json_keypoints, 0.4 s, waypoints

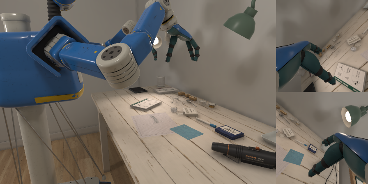R 546 -295 1114, 0 0 -100, 100 0 0, 96, tips 15 -12 123, 21 105 124, 4 106 125. L 551 178 1076, 0 0 -100, -100 0 0, 96, tips 15 12 123, 21 -105 124, 4 -106 125. Camera 169 -1019 1189, 25 94 -25, 96 -26 -4
{"right": {"points": [546.5, -295.1, 1234.0, 488.3, -295.0, 1114.0, 604.3, -294.9, 1113.9], "thumb": [15.0, -11.7, 123.2], "index": [21.2, 105.1, 124.4], "middle": [4.0, 106.1, 125.3]}, "left": {"points": [551.2, 177.9, 1195.5, 493.0, 178.0, 1075.6, 609.0, 178.0, 1075.4], "thumb": [15.3, 11.7, 123.2], "index": [21.1, -105.1, 124.4], "middle": [4.1, -106.1, 125.3]}}

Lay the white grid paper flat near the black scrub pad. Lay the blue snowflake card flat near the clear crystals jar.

{"right": {"points": [551.7, -284.1, 1192.5, 495.2, -284.0, 1072.6, 607.9, -284.0, 1072.4], "thumb": [15.2, -6.2, 125.0], "index": [21.2, 100.1, 125.4], "middle": [4.0, 103.1, 125.3]}, "left": {"points": [552.5, 133.5, 1162.3, 494.4, 139.6, 1042.5, 609.8, 127.7, 1042.1], "thumb": [15.3, 9.3, 124.5], "index": [21.1, -102.4, 125.6], "middle": [4.1, -102.6, 125.3]}}
